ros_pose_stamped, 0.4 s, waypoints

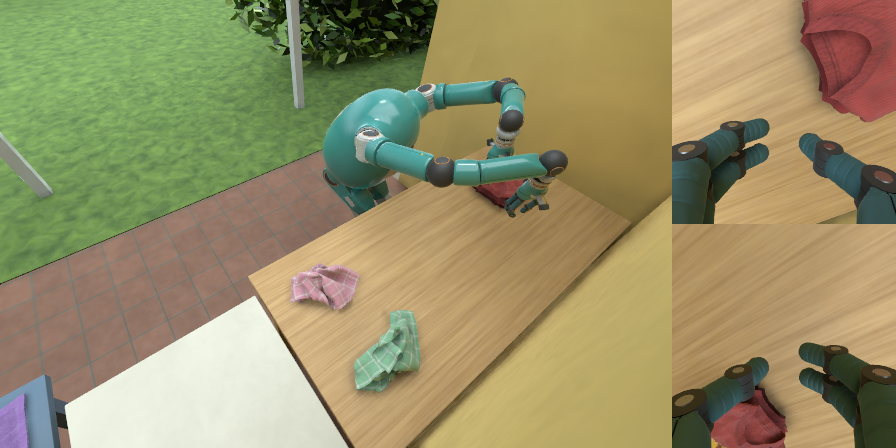R 651 -128 972, -1 15 -99, -69 -71 -10, 24, tips 0 -21 146, 12 20 146, -12 20 146. L 522 -14 970, 14 0 -99, 67 73 10, 24, tips 0 21 146, 12 -20 147, -12 -20 147. Base. Camera 588 -1112 1763, -38 52 -76, 79 61 2
right_pose: {position: {x: 0.6512, y: -0.1283, z: 0.9719}, orientation: {x: -0.925, y: 0.372, z: 0.030, w: 0.068}}
right_gripper: {position: 0.0238}
right_thumb: {thumb_x: 0.0000, thumb_y: -0.0211, thumb_z: 0.1456}
right_index: {index_x: 0.0115, index_y: 0.0199, index_z: 0.1464}
right_middle: {middle_x: -0.0115, middle_y: 0.0198, middle_z: 0.1463}
left_pose: {position: {x: 0.5223, y: -0.0140, z: 0.9697}, orientation: {x: 0.365, y: 0.928, z: 0.027, w: 0.065}}
left_gripper: {position: 0.0236}
left_thumb: {thumb_x: 0.0000, thumb_y: 0.0209, thumb_z: 0.1455}
left_index: {index_x: 0.0115, index_y: -0.0198, index_z: 0.1466}
left_middle: {middle_x: -0.0115, middle_y: -0.0197, middle_z: 0.1468}
base: {forward: 0.0000, left: 0.0000, turn_left: 0.000}

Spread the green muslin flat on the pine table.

right_pose: {position: {x: 0.6509, y: -0.1274, z: 0.9719}, orientation: {x: -0.926, y: 0.371, z: 0.030, w: 0.067}}
right_thumb: {thumb_x: 0.0000, thumb_y: -0.0209, thumb_z: 0.1456}
right_index: {index_x: 0.0115, index_y: 0.0202, index_z: 0.1470}
right_middle: {middle_x: -0.0115, middle_y: 0.0201, middle_z: 0.1464}
left_pose: {position: {x: 0.5220, y: -0.0134, z: 0.9699}, orientation: {x: 0.365, y: 0.928, z: 0.027, w: 0.066}}
left_gripper: {position: 0.0239}
left_thumb: {thumb_x: 0.0000, thumb_y: 0.0209, thumb_z: 0.1456}
left_index: {index_x: 0.0115, index_y: -0.0206, index_z: 0.1472}
left_middle: {middle_x: -0.0115, middle_y: -0.0196, middle_z: 0.1469}
base: {forward: -0.0225, left: -0.0432, turn_left: -0.210}
